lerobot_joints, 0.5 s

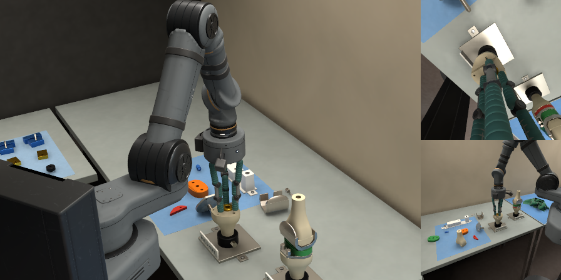R joints 22 -25 29 130 -8 24 -68, 488 -43 124, -1 -1 -100, 92 -40 -1, 26. Torso joints 835. Base. Camera -777 -787 1081, 75 46 -47, 50 -86 -5
{"j1.pos": 21.5, "j2.pos": -25.0, "j3.pos": 29.3, "j4.pos": 130.3, "j5.pos": -7.5, "j6.pos": 24.4, "j7.pos": -67.9, "grip.pos": 20, "t1.pos": 834.9, "forward.pos": 0.0, "left.pos": 0.0, "turn_left.pos": 0.0}

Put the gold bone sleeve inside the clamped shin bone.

{"j1.pos": 21.5, "j2.pos": -25.0, "j3.pos": 29.4, "j4.pos": 130.3, "j5.pos": -7.5, "j6.pos": 24.3, "j7.pos": -67.9, "grip.pos": 28, "t1.pos": 834.8, "forward.pos": 0.0, "left.pos": 0.0, "turn_left.pos": 0.0}
